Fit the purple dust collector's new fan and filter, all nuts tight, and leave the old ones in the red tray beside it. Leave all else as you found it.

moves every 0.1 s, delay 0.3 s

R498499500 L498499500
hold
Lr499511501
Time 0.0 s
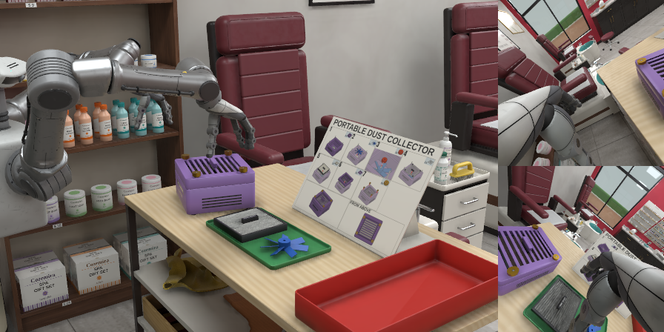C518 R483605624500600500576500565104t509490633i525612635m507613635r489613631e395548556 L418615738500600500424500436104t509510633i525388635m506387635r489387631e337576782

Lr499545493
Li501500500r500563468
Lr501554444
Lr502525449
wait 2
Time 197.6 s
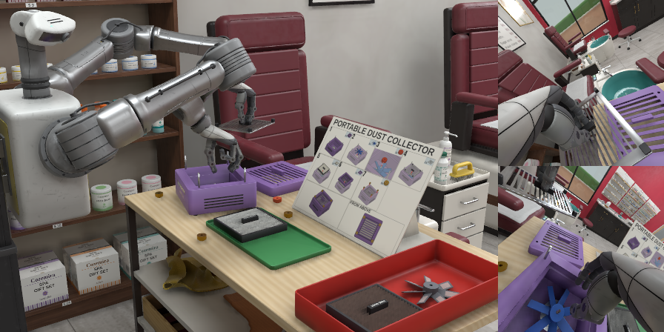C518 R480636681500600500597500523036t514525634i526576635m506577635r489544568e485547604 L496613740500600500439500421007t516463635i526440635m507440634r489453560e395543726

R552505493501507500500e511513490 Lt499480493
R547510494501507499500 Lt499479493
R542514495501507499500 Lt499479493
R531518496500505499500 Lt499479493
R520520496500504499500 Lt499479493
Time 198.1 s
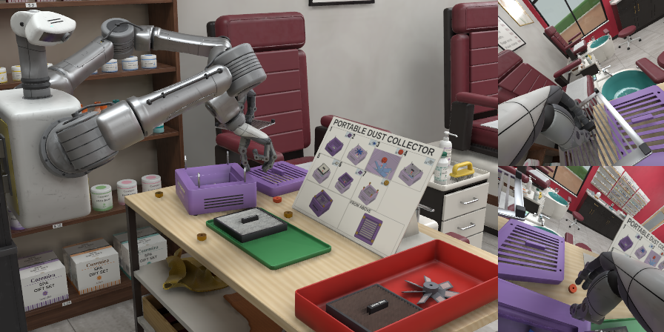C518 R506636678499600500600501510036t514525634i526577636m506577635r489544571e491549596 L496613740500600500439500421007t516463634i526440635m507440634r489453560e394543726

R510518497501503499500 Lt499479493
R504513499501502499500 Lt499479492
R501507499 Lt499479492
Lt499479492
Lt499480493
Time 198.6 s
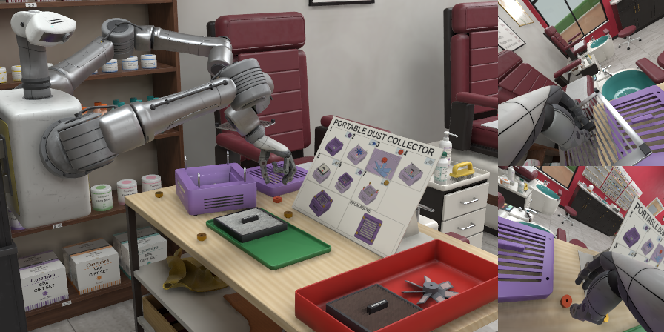C518 R519646677500600500600500502036t514525634i526577636m506577635r489544571e494558596 L496613740500600500439500421007t516463635i526440635m507440634r489453560e394543726

Lt499480493
R499500499 Lt499480493
R500504498 Lt499479492
R500510498 Lt499479492
R501519498 Lt499480492
R500526499 Lt499480493
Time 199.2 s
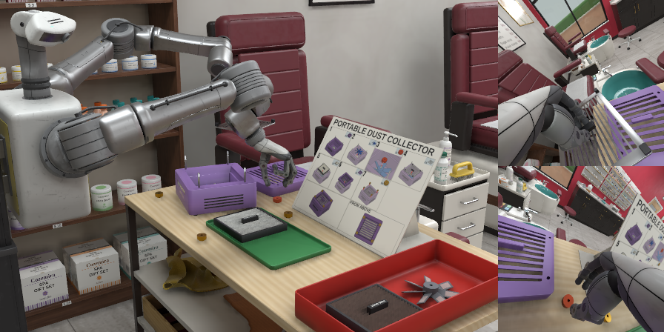C518 R519648677500600500600500501036t514525634i526577636m506577635r489544571e494559597 L496613740500600500439500421007t516463634i526440635m507440634r489453560e394543726

R500523499 Lt499480493
R500515499t500502500i500498500m500498500 Lt499479493
R499507498t501505500i500495500m500495500 Lt499479493
R499502498t501509500i500491500m500492500 Lt499479492
Rt501505500i500494500m500495500 Lt499479492
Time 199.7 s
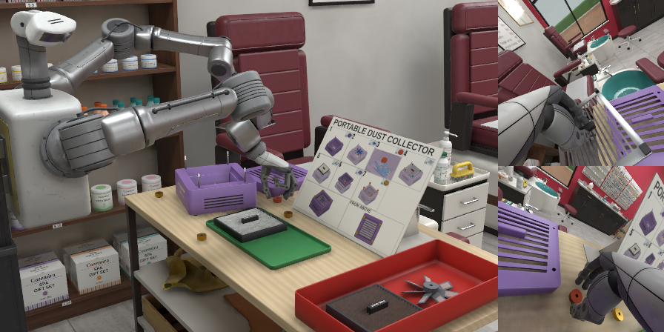C518 R520658677500600500600500501036t514525634i526577636m506577635r489544571e494565599 L496613740500600500439500421007t516463634i526440635m507440634r489453560e394543726

Rt501504500i500494500m500495500 Lt499479492
Rt500502499i499498499m500499499 Lt499479492
Rt501508498i499496499m500497499r500500499 Lt499480492
Rt501513496i499495498m500495497r500500497 Lt499480493
R499493499t501514496i499494498m500494498 Lt499479493
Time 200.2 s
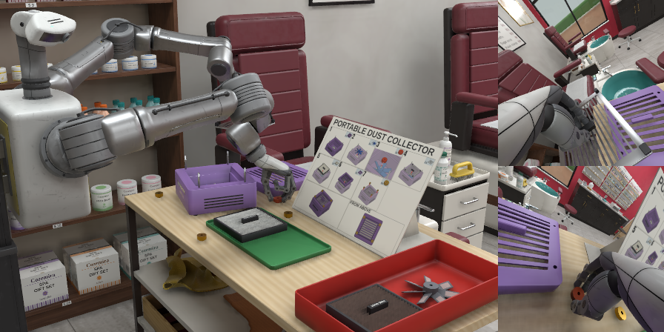C518 R520660677500600500600500501022t515531635i526569636m506570636r489544571e494567599 L496613740500600500439500421007t516463634i526440635m507440634r489453560e394543726

R499485499t501514496i499493498m500493497r500500497 Lt499479493
R499475499500499500500t501513497m500493498r500500497 Lt499479492m499510495
R500466498500497501500t501513497i499493498r500500497 Lt499479492
R500459498500496501500t501513496r500500497 Lt499479492
R499454499500496500500t501513496r500501497 Lt499480493
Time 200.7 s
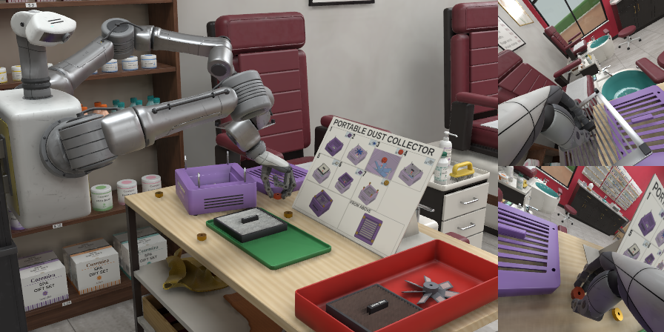C518 R520656677500600500600500502020t516533634i526568635m507569635r489544568e494565599 L496613740500600500439500421007t516463634i526440635m507440634r489453560e394543726

R499450499500496500500t501513496r500501497 Lt499480493
R500449499500496500500t500513496r500501497 Lt499480493
R500453498500496500500t500513496 Lt499479493
R499458498500496500500t500513496r500501498 Lt499479493
R499461499500497500500t500513496 Lt499479492
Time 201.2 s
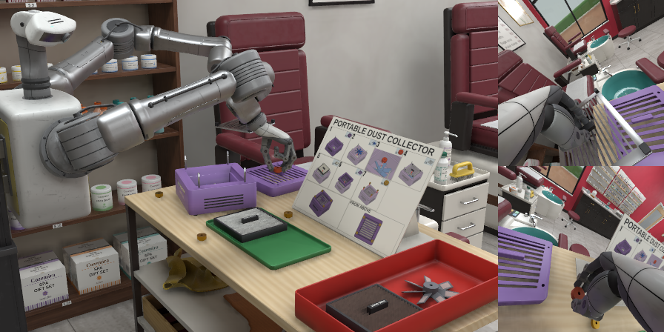C518 R519633677500600500600500509020t516533634i526568635m507569635r489545563e494552592 L496613740500600500439500421007t516463634i526440635m506440634r489453560e394543726

R499465499500497501500t500513496r499501499 Lt499479492
R496475499t500513496 Lt499479492
R491487499500499500500t500513496 Lt499480493
R482497500500498500500t500513496 Lt499480493
R474506501500497500500t500513496 Lt499480493
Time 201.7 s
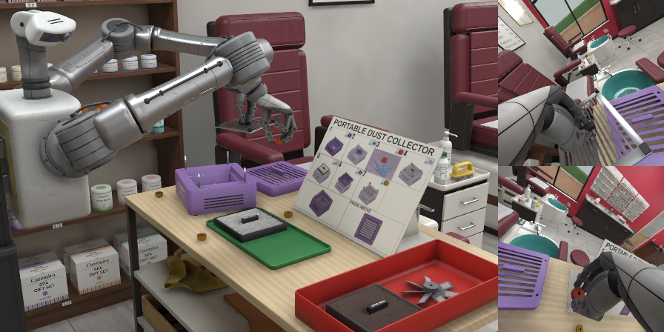C518 R519612677500600501599500515020t516533634i526568635m507569635r489546560e493542587 L496613740500600500439500421007t516463634i526440635m506440634r489453560e394543726

R465515502499497500500t500513496 Lt499480493
R458520503499496500500t500513497 Lt499479493
R453523503500496500500t500512497 Lt499479492
R452524503500496500500t500513497e492503519 Lt499479492
R452524502500495500500t500513496 Lt499479492
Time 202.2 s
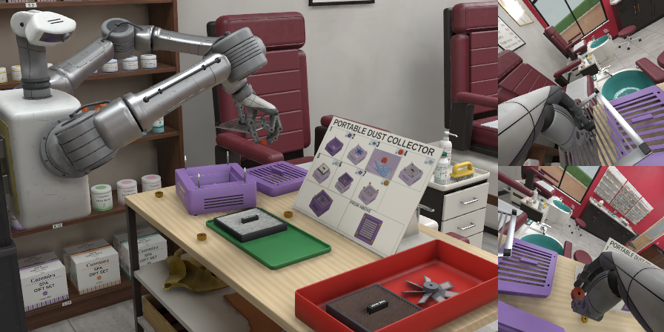C518 R506615678500600500598500519020t516533634i526568635m507569635r488546560e491540588 L496613740500600500439500421007t516463634i526440635m506440634r489453560e394543726

R452524502500495501500t500513496 Lt499480493i498510496
R456524502500496501500t500513496 Lt498480493
R463523502500496500500t500513496 Lt498480493
R474522501500497500500t500513496 Lt499479492
R485520499500498501500t500513496 Lt499479492
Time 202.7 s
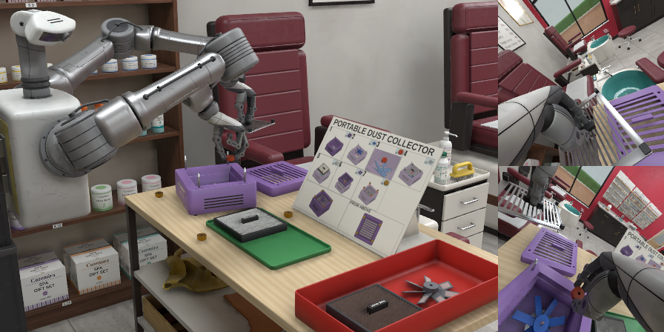C518 R481628680500600500596500527020t516533634i526568635m507569635r488546560e487541598 L496613740500600500439500421007t516463634i526440635m506440634r489453560e394543726

R493517498t500513496 Lt499479492
R498513498t500513496m500493497 Lt498479492
R500507499500499500500t500513496 Lt498479492
R500502499t500513496 Lt498479492
Rt500513496 Lt498479493
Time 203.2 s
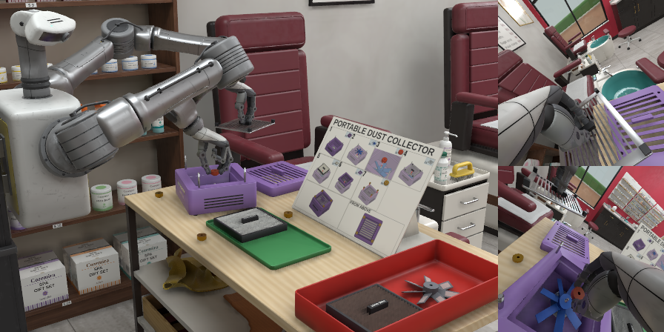C518 R471639681500600500595500531020t516533634i526568635m507569635r488546560e484546606 L496613740500600500439500421007t516463634i526440635m506440634r489453560e395543726

Rt500513497 Lt498479493
Rt500513497 Lt498479493
R499500499t500513497 Lt498479492
R499502499t500513496 Lt498479492
R499504499t500513496 Lt498479492
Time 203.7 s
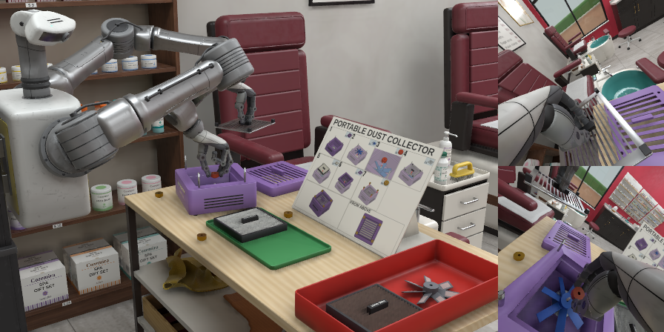C518 R471640681500600500595500532020t516532634i526568635m507569635r488546560e484548607 L496613740500600500439500421007t516463634i526440635m506440634r489453560e395543726

R499504499t500513496 Lt498479492
R499504499t500513496 Lt498479492
R499504499t500513496 Lt498479492
R499503499t500513496 Lt498479492
R499503499t500513497i499494499 Lt498479493
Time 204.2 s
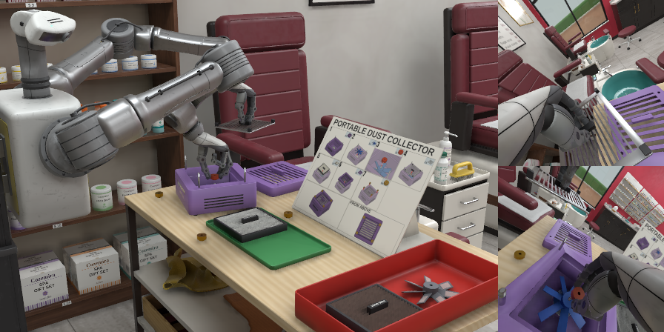C518 R471642682500600500595500532020t516532634i526568635m507569635r488546560e484549607 L496613740500600500439500421007t516463634i526440635m506440634r489453560e395543726

R499503499t500513497 Lt498479493
R500503499t500513496 Lt498479493
R500503499t500513496 Lt498479492
R500504498t500513496 Lt498479492
R499504498t500513496i499494498 Lt498479492
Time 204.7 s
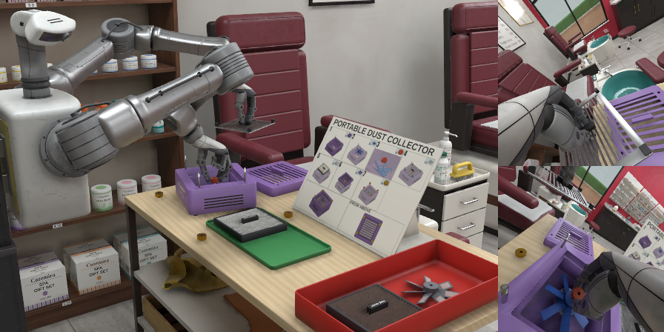C518 R471645682500600500595500532020t516532634i526568636m507569635r488546560e484550608 L496613740500600500439500421007t516463634i526440635m506440634r489453560e395543726

R499504499t500513496 Lt498479492
R499504499t500513496 Lt498479492
R500503498t500513496 Lt498479492
R500501498t500513496 Lt498479493
Rt500513497 Lt498479493i497510496
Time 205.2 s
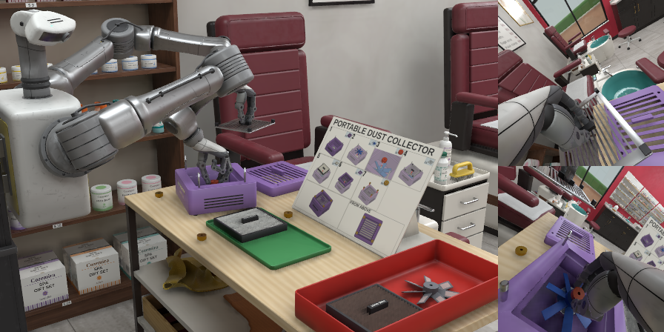C518 R471647682500600500595500532020t516532634i526568635m507569635r488546560e484552609 L496613740500600500439500421007t516463634i526440635m506440634r489453560e395543726

Rt500513497 Lt498479493
Rt500513497 Lt498479492
R499500499500501500500t500514496 Lt498479492m500509495
R500500499500507500500t500514496 Lt498479492
R500500499500516500500t500513496 Lt498479492
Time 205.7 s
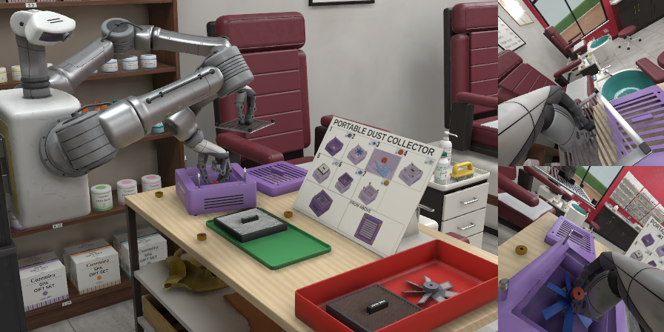C518 R471648682500600500595500532020t516532634i526568635m507569635r488546560e484552609 L496613740500600500439500421007t516463634i525440635m506441634r489453560e395543726

R500500500500532500500t500513496 Lt498479493m499509496
R500500500500547500500t500513497 Lt498479493
R500500499500554500500t500514497i499495499 Lt498479493
R500500499500556499500t500514496 Lt498479492
R500500499500556499500t500514496 Lt498479492
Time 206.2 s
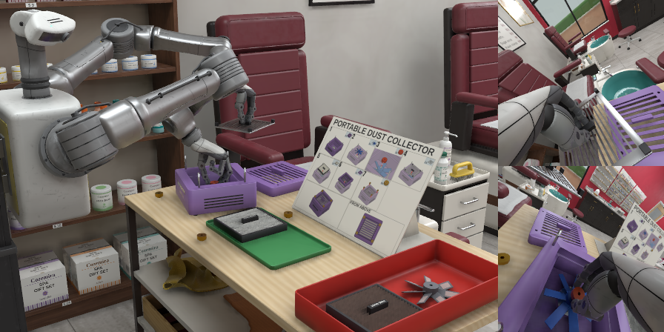C518 R471648682499600500600501498020t516532634i526567635m507568635r488546560e481555614 L496613740500600500439500421007t516463634i525440635m507440634r489453560e395543726

R500500498500556500500t500514496e484528520 Lt498479492
R500500498500556500500t500513496i499495498e485524516 Lt498480492m499510495
R500500498500555500500t500514496e489525513 Lt498480492
R500500498500555500500t500514496e495525506 Lt498480493i499510496
R500500498500556500500t500514496 Lt498479493
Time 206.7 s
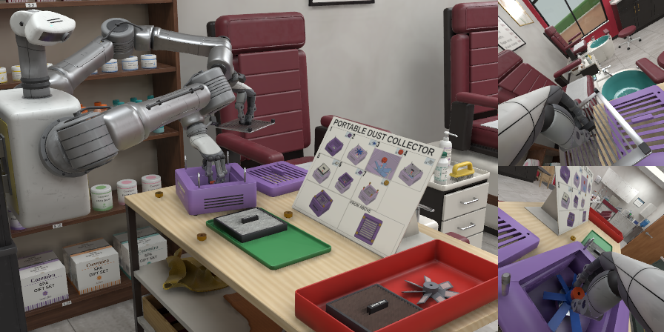C518 R471648682500600500550500414020t516532634i526567635m507569635r488546560e473567626 L496613740500600500439500421007t516463634i525440635m507440634r489453560e395543726

R500500498501556500500t500513496 Lt498479493
R500500498501556501500t500513496 Lt498479492
R500500498501555501500t500513496 Lt498479492
R500500498500555501500t500513496 Lt498479492
R499500498500556501500t500513497 Lt498479492
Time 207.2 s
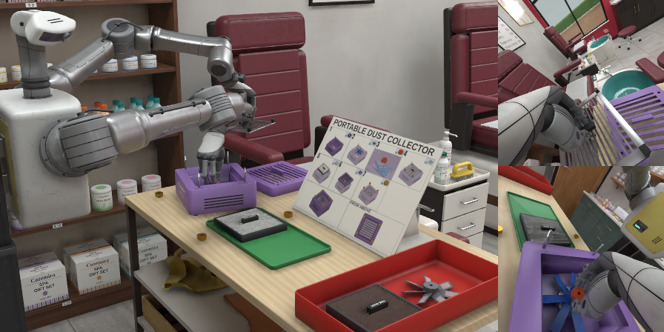C518 R471648682501600500453501412020t516532634i526568635m507569635r488546560e473579626 L496613740500600500439500421007t516463634i526440635m506440634r489453560e395543726

R499500498501556501500t500514496m499494498 Lt498479492
R500499498501550501500t500514496 Lt498479493
R500499498501539501500t500511497i499496499m499495499 Lt498479493
R499499499501518501500t500504499i500499499m500498499 Lt498479493
R499499499501494501500t500499500i500501500m501500500 Lt498479492
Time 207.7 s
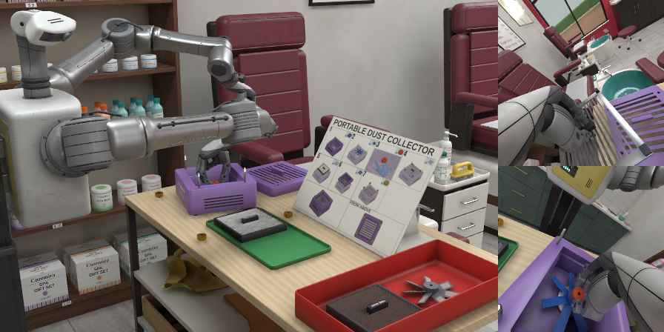C518 R471648682501600499400501492020t516532634i526567635m507568635r488546560e490584608 L496613740500600500439500421007t516463634i526440635m506440634r489453560e394543726

R499499499501471501500m501501500 Lt498479492
R499499499500454500500t500499500i500501500 Lt498479492
R499499499500446500500i500501500m500501500 Lt498479492
R499499499500444499500t500498500i500502500m500503500 Lt498479493
R499498499499444499500t500497500i500503500m500504500 Lt498479493
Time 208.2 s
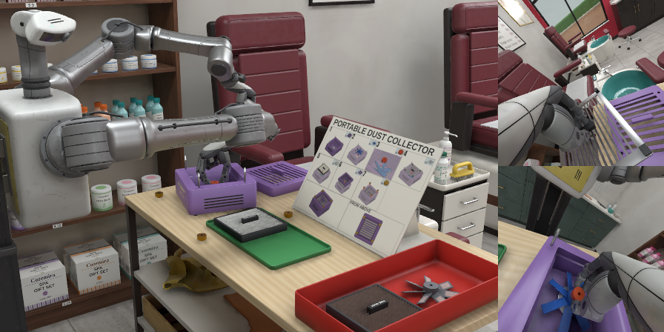C518 R471648682500600501401500488023t515530634i526569635m507570635r488546560e493584603 L496613740500600500439500421007t516463634i526440635m506440634r489453560e394543726

R499498498499444498500 Lt498479493
R499498498499444498500i500503500r500498505 Lt498479492
R499498498500444499500t500499500m500501500r501499506 Lt498479492
R499498498500444499500i499501500r501499506 Lt498479492
R500498498500444498500r500499506 Lt498479492
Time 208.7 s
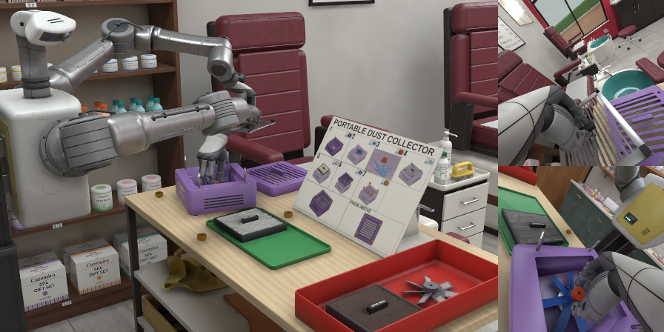C518 R471648682499600501458501409030t515527634i526573635m507574635r488546560e475581624 L496613740500600500439500421007t516463634i526440635m506440634r489453560e395543726

R500498498500445498500r500499505 Lt498479493
R500497498500445499500r500499504 Lt498479493
R500497498500445499500 Lt497479493
R500498499500445499500t500501500m500499500 Lt498479492
R500498499500445499500t501504500i500496500m500496500e511473482 Lt498479492
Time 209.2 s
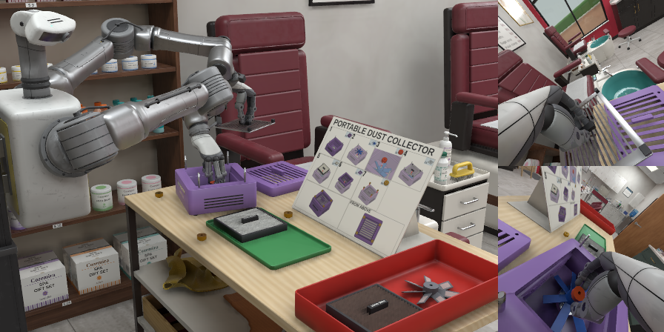C518 R471648682499600501556501417031t515527634i525574635m507574635r489544570e471567627 L496613740500600500439500421007t516463634i526440635m506440634r489453560e395543726

R499498498500446500500 Lt498479492
R499498498500453500500t501504500m500495500 Lt497479492i497509496
R500498498501462500500t500499500i500496500m500495500 Lt497479493
R500498499501484500500 Lt497479493
R500499499501508500500i500496500m500501500 Lt497479493
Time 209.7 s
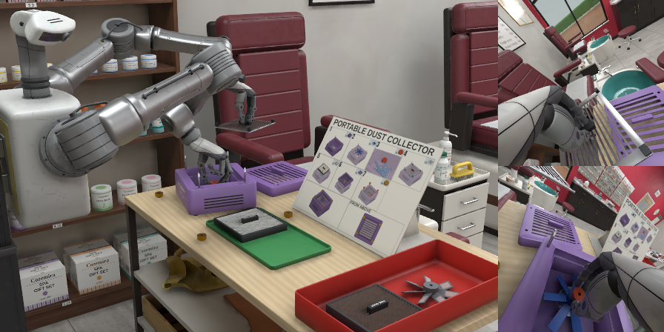C518 R471648682500600499600500503025t515530634i525571635m507571635r489543571e476552618 L496613740500600500439500421007t516463634i526440635m506440634r489453560e395543726

R499500500500530500500t500505499i500500499m500499499 Lt497479493
R499499499500546501500t501510498i499498499m500496498r500500497 Lt497479493
R499499499500554500500t501513497i499497499m499494498 Lt497479493
R500499498500556500500t501513497i499495499m499493497r500500497 Lt497479493
R500499498500556500500t501512497m499492497r500500497 Lt497479492
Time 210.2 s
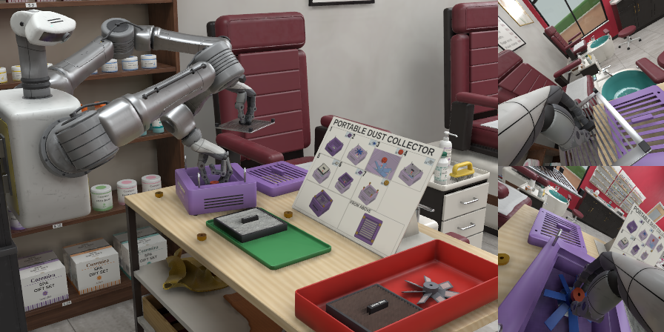C518 R471648682500600500600500499023t515530634i526568635m507569635r489543571e478550615 L496613740500600500439500421007t516463634i525440635m506440634r489453560e395543726

R499499498500556500500t501512497i500495499r500500497 Lt497479492
R499499498500556500500t500513497m500492497r500500497 Lt497479492
R499499498500555500500t500512497r500501497 Lt497480492
R499499498500554500500t500512497i499495498m500491497r500501497 Lt497480493
R499500498500554500500t500512497r500501497 Lt496480493
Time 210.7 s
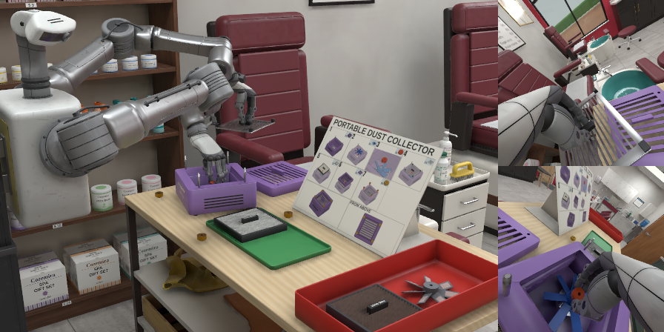C518 R471648682500600500550500413020t516532634i526567635m506569635r489544566e471565626 L496613740500600500439500421007t516463634i525439635m506440634r489453560e395543726

R499500498501555500500t500512497 Lt496480493
R499499498501555500500t500512497r500501498 Lt496480493
R499499498501555501500t500512497 Lt496479493
R499499498501554501500t500512497r500501499e532511471 Lt496479493i499509497
R499499499501555501500t500512497i499495499r500501499 Lt496479492
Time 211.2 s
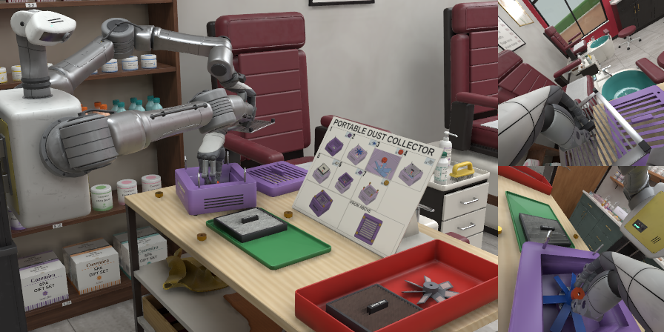C518 R471648682501600500452500412020t516532634i526567635m507569635r489545562e473580626 L496613740500600500439500421007t516463634i525439635m506440634r489453560e395543726

R499499499500554501500t500513497 Lt496479492
R499499499501548501500t500513497 Lt496480492i498510496
R499499499501539501500t500510497i499496499m499493497 Lt496480492
R500499499501517501500t500504499i500499500m500498499 Lt496480492
R500500499501493501500t500500499i500501500m500501500 Lt496480493
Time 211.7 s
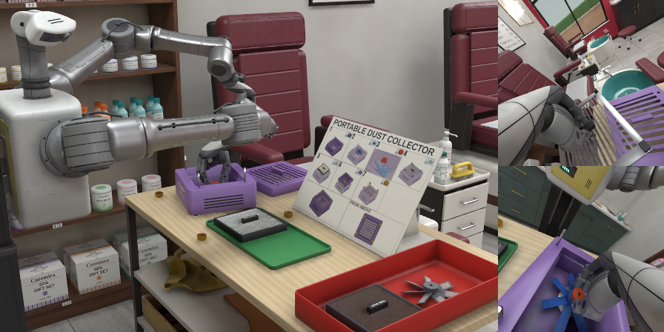C518 R471648682501600499400501492020t515531634i526567635m507568635r489546560e490585608 L496613740500600500439500421007t516463634i525439635m506440634r489453560e394543726

R499500500501470500500i500501500 Lt496480493
R499500500500453499500t500499500i500501500m500501500 Lt495480493
R499500499500445499500i500501500m500501500 Lt495480493
R499499498499444499500t500497500i500502499m500503500 Lt495479493i499509497
R499498498499444499500i500503499m500504500 Lt495479493
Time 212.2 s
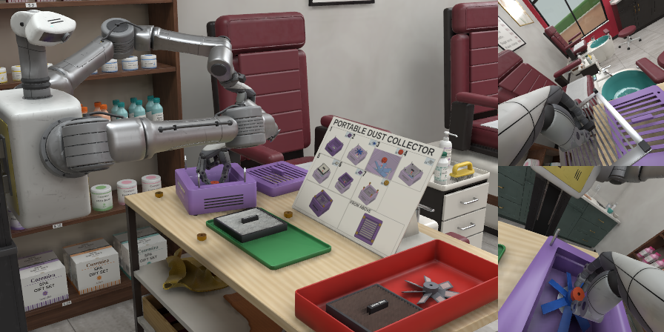C518 R471648682500600501401500489023t515530634i526569635m507569635r489546560e493585603 L496613740500600500439500421007t516463634i525440635m506441634r489453560e394543726

R499498498499443499500m500504500 Lt495479493
R499498497499443498500t500499500r500499502 Lt495480492
R499498497499444498500i500501501r500499505 Lt495480492
R499498498499444498500r500497507 Lt495480492
R500498498499444499500i500501501r500498507e491470504 Lt495480493
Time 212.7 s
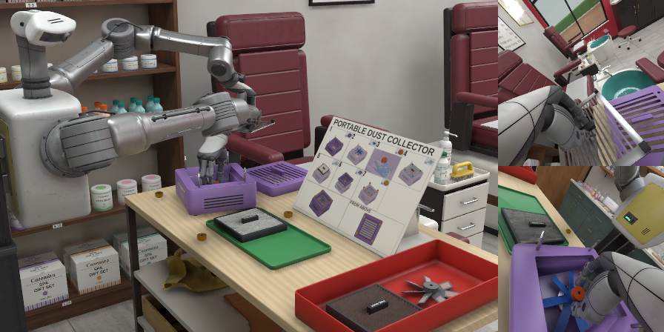C518 R471649683499600501458501409030t515527634i526573634m507574635r489546560e475582624 L496613740500600500439500421007t516463634i525439635m506440634r489453560e395543726

R500497497499444499500r500499506 Lt495480493
R500497497499444499500r500500504 Lt495480493
R500498498500444499500 Lt495480493
R500498499500445499500i500498500m500498500r500500501 Lt495479493
R500498499500445499500t501504501i500494500m500495500 Lt495479493
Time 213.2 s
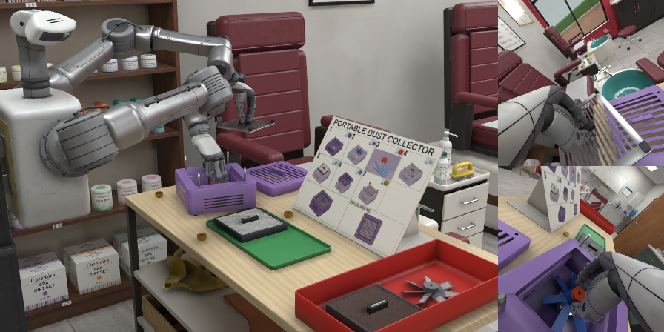C518 R471648682499600500556501417031t515527634i526574636m507575636r489543569e471567627 L496613740500600500439500421007t516463634i525440635m506441634r489453560e395543726

R499498498500446500500m500494500 Lt495479493
R499498498500453500500i500494500m500494500 Lt495480492
R500498498501462500500t500502500i500496500m500495500 Lt495480492
R500498498501477500500t500505499i499497499m500498499 Lt494480492
Rt501511497i499495498m499497498r500500497 Lt494480493
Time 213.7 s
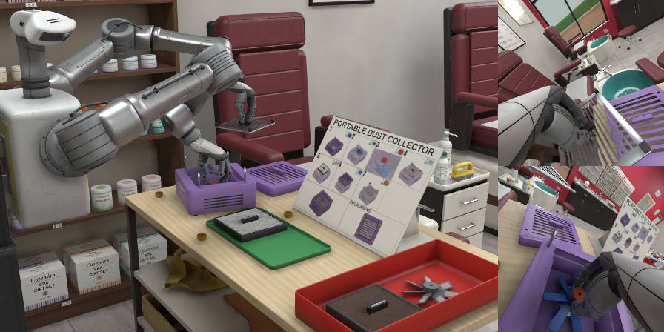C518 R471648682500600499600500504024t515530635i526569636m507570636r489544571e476552618 L496613740500600500439500421007t516463634i525440635m506441634r489453560e395543726

R499499499500499500500t501515495i498493497m499495497 Lt494480493
Rt501514496i499492497r500500497 Lt494480493
Rt501514496i499490497m500493497r500500497 Lt494480493
R500498499501501500500t501514497r500500497 Lt494480493
R500498500501507500500t501514497m500494498r500500497 Lt494480493
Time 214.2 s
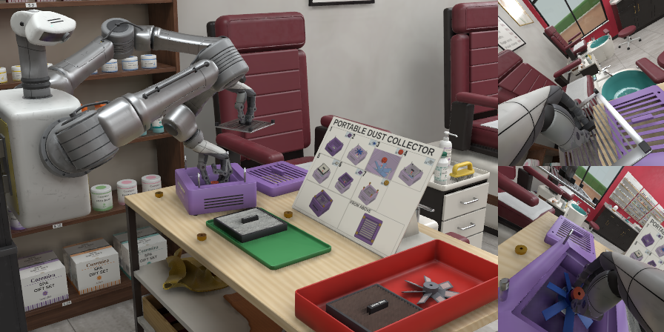C518 R471648682500600500595500532020t516532634i526569635m506568635r489544568e481548611 L496613740500600500439500421007t516463634i525440635m506441634r489453560e394543726

R499498500500516500500t500510498i498493499m500496499r500501497 Lt494480493
R499498500500532500500t500512497r500501497 Lt494480493
R500499500500546500500t501514496i498492498m500495498r500501497 Lt494480493
R500499500500554500500t501515495 Lt494480493
R499499499500556500500t501515495r500501498 Lt494480493
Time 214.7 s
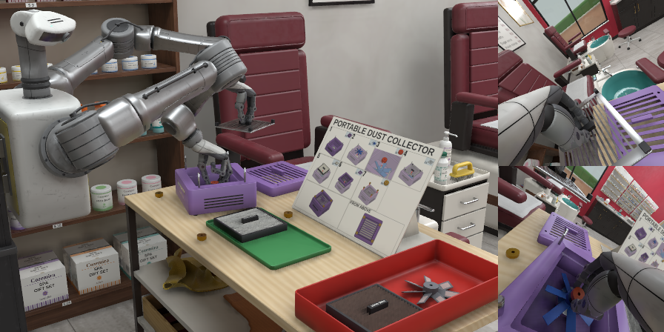C518 R471648682500600500599500515020t515532635i526568636m507567635r489544564e480549613 L496613740500600500439500421007t516463634i525440635m506441634r489453560e395543726

R499499499500556500500t500515495 Lt494480493
R500499499500555500500t500514496i499491497m500494497r500502499 Lt494480493
R500499499500555500500t500514496 Lt494480493
R500499499500556500500t500514496 Lt494480493
R500498499500556500500t500514496 Lt494480493
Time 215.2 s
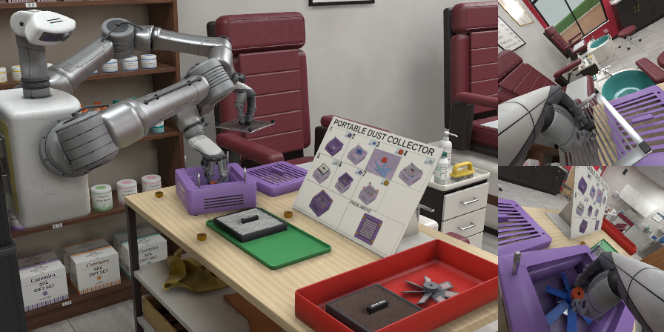C518 R471648682500600500568500426019t516532634i526568636m507567635r489546561e472562625 L496613740500600500439500421007t516463634i525440635m506441634r489453560e395543726

R500499499500556500500t500514496 Lt494480493
R500499498501555501500t500513497 Lt494480493
R500498498501555501500t500513497 Lt494480493
R500499498500556501500t500513496 Lt493480493
R500499498500556501500t500513496e531512471 Lt493480493
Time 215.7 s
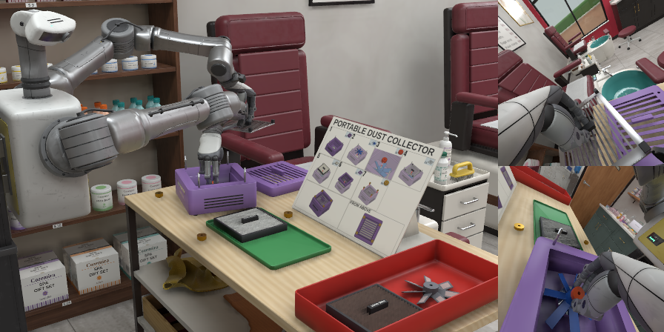C518 R471648682501600500473500404019t516533634i527568636m507568635r489547560e471578628 L496613740500600500439500421007t516463634i525440635m506441634r489453560e395543726

R500498498501556501500t500513496m500494498 Lt493480493
R500498498501555501500t499513496 Lt493480493
R500498498501549501500t499513496 Lt493480493
R500498498501540502500t500511497i498492498m500496499 Lt493480493
R499498498501518502500t500504499i499497499m500498499 Lt493480492
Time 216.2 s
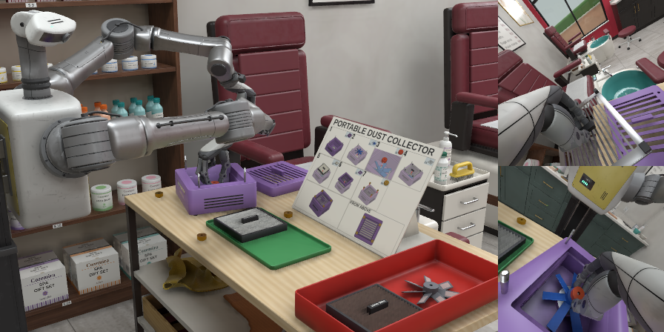C518 R471648683501600500404501472019t516532634i527568636m507567635r489547560e486585613 L496613740500600500439500421007t516463634i525440635m506441634r489453560e394543726

R499498498501494501500t500501500i500501500m500501500 Lt493480492
R499499499500470500500t500499500 Lt493480493
R499499499500454500500i500501500m500501500 Lt493480493
R499499499500447500500t500499500i500501500m500501500 Lt493480493
R499499498500445499500t500498500i500502500m500503500 Lt493480493
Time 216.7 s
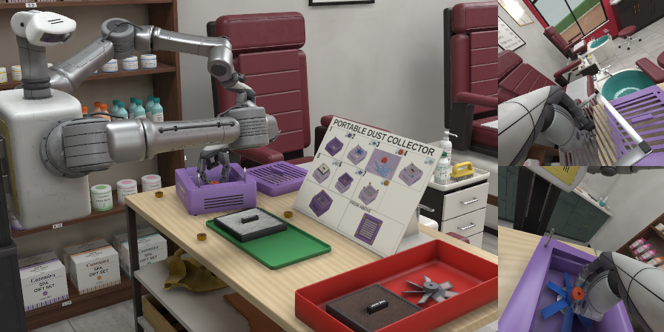C518 R471648682500600500400500504022t515531634i526569636m507568635r489547560e495585600 L496613740500600500439500421007t516463634i525440635m506441634r489453560e394543726

R499498498499444498500t499495500i500506500m500507500r500499503 Lt493480493
R499498497499444498500t499496500m500506500r500499505 Lt493480493
R499498498499445499500t500498500i499502499m500503500r500499506 Lt494480493
R499499498499445499500r500499506 Lt494480493
R499499498500445498500r500499505 Lt494480493
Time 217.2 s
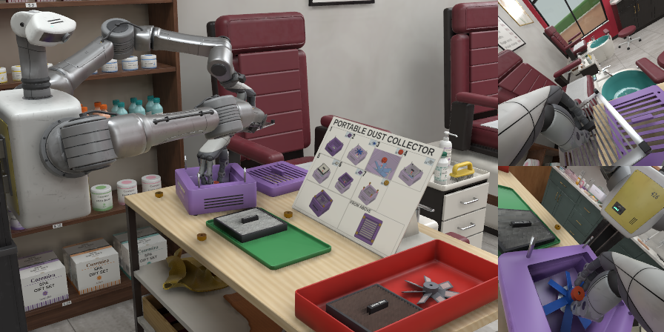C518 R471648683499600501441500419030t515528634i527574636m507573635r489546562e478583622 L496613740500600500439500421007t516463634i525440635m506441634r489453560e394543726

R499498498500444498500r500498504 Lt494480493
R500498498500444499500e497466498 Lt494480493
R500498498500445499500r500499502 Lt494480493
R500498498500446499500 Lt494480493
R499498498500446499500t500502500m500498500 Lt494480493
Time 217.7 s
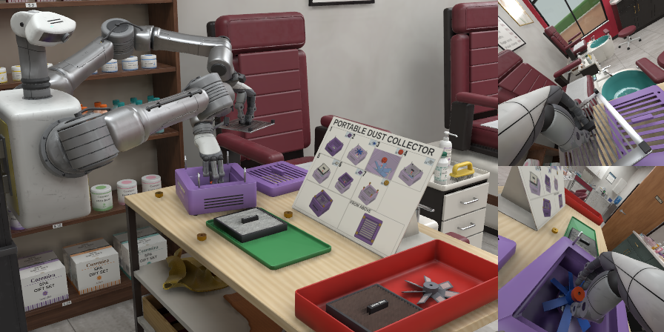C518 R471648683499600501539501408032t515527634i526575635m507575635r489544570e471571627 L496613740500600500439500421007t516463634i525440635m506441634r489453560e395543726

R499498498500445500500t501505500i500496500m500495500 Lt494480493
R499498498500446500500t501505500i500493500 Lt494480493
R499499499501453500500t501505500i500496500m500495500 Lt494480493
R500499498501462500500t500499500i500496500m500495500 Lt494480493
R500498498501484500500t500502499i499500500m500499499 Lt494480493
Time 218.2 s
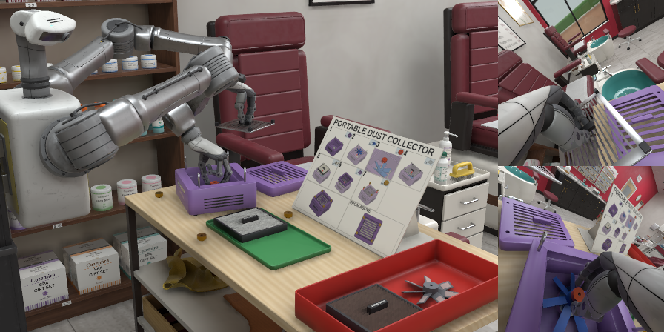C518 R471648682500600500599500485027t515530634i526573635m507572635r489544572e475554620 L496613740500600500439500421007t516463634i525440635m506441634r489453560e395543726

R500499499501508500500t501508498i499497499m500498499r500500498 Lt494480493
R499499500500530500500t501514496i499495498m499497498r500500497 Lt494480493
R500499500500546501500t501515496i500494498m499495498r500500497 Lt494480493
R500499499500554500500t501514496r500500497 Lt494480493
R500499499500557500500t501513496r500500497 Lt494480493
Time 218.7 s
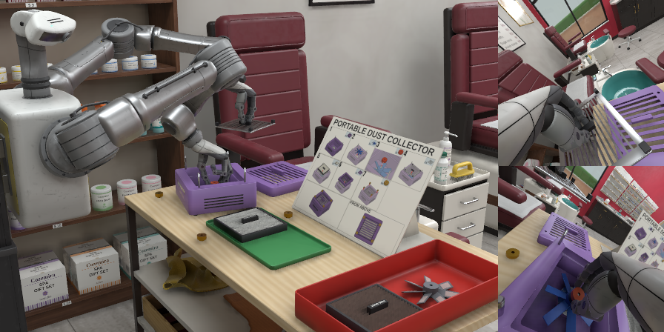C518 R471648682500600500599500515021t515531634i525569635m507569635r489544571e479549613 L496613740500600500439500421007t516463634i525440635m506441634r489453560e395543726

R500499499500556500500t501513497i499494499r500500497 Lt494480493
R500499499500556500500t500513497r500500497 Lt494480493
R500499499500556500500t500513497r500501497 Lt494480493
R500499499500556500500t500513497i499493498r500501497 Lt494480493
R500499498500556500500t500512496r500501497 Lt494480493
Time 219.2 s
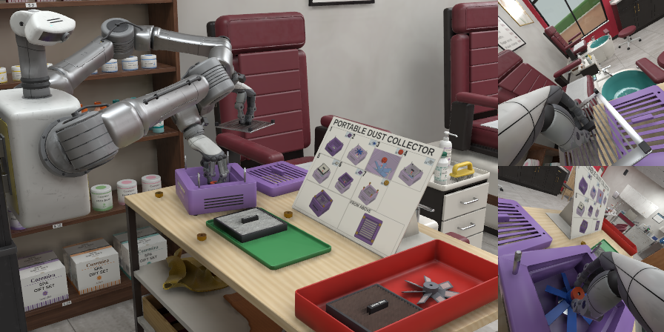C518 R471648682500600500568500427020t516533634i526569635m506568635r489544566e472561625 L496613740500600500439500421007t516463634i525440635m506441634r489453560e395543726

R500499498500556500500t500512496 Lt494480493
R500499498500556501500t500512496r500501498 Lt494480493
R500499498501556501500t500512497 Lt494480493
R500499497501556500500t500511497r500502499 Lt494480493
R500499497500556501500t500511497 Lt494480493
